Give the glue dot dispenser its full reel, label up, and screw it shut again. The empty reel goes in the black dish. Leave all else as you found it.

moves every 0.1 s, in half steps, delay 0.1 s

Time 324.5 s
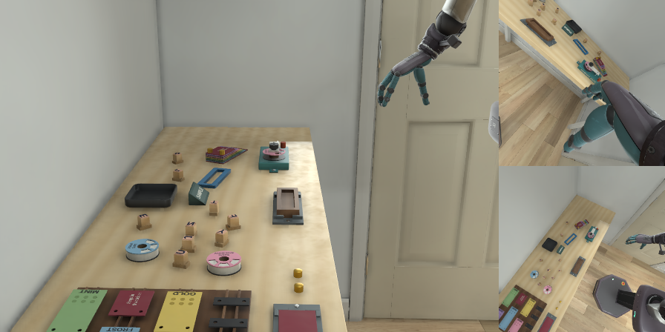C519 R604592631500600500400500495096t515488623i521606624m504606625r487607622l472604602e636474578

hold
B503498500
B511491500
R498500500 B523482500
B534474500
B542469500
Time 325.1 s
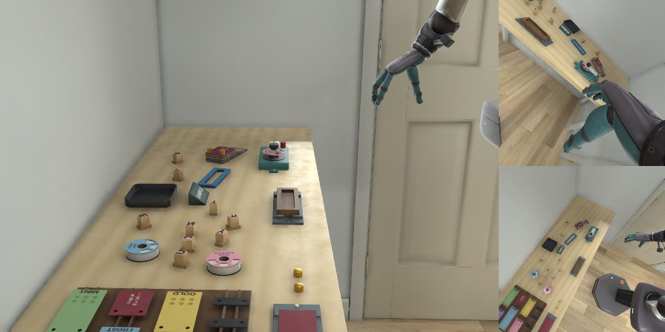C519 R593591638500600500400500495096t515488623i521606624m504606625r487607622l472604602e627474584

B547465501
B549463501
B548463500
B545466500
B538471500
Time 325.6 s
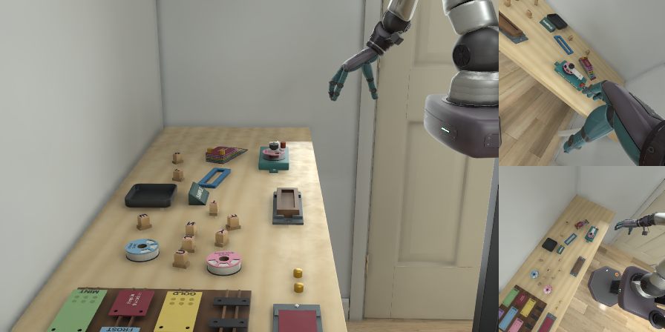C519 R568592655500600500400500495096t515488623i521606624m504606625r487607622l472604602e600474602

B529478500
B518486500
B508495500
hold
hold
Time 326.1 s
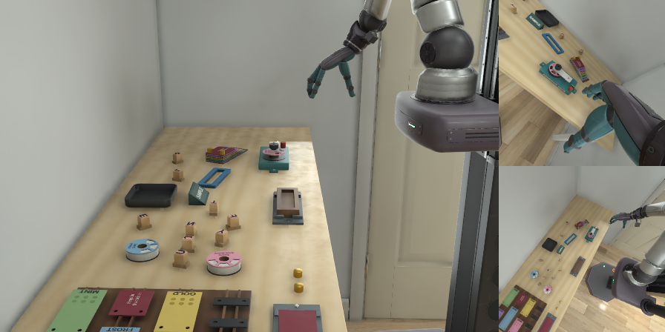C519 R559592661500600500400500495096t515488623i521606624m504606625r487607622l472604602e591474608

hold
hold
hold
hold
hold
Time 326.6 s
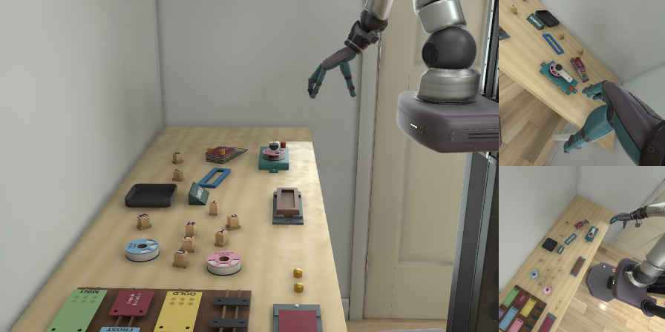C519 R559592661500600500400500495096t515488623i521606624m504606625r487607622l472604602e591474608

hold
Rr500499500
Ri501500500m501500500r500480501l501492504
Ri502500500m502500500r501448487l503463506
Ri502500500r502438457l507439486
Rr502459447l506447460
